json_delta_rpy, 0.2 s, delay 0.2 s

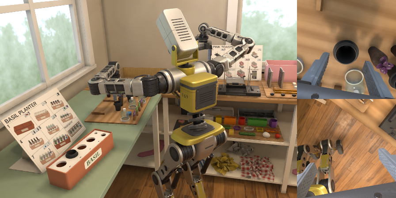R 281 -350 1116, 0 0 -100, 0 -100 0, 110. L 485 217 929, 0 0 -100, 71 -70 0, 61. Base. Camera -1021 865 1583, 79 -47 -39, -53 -85 -6

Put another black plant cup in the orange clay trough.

{"left": {"position": {"x": -0.8, "y": 0.1, "z": -17.6}}}
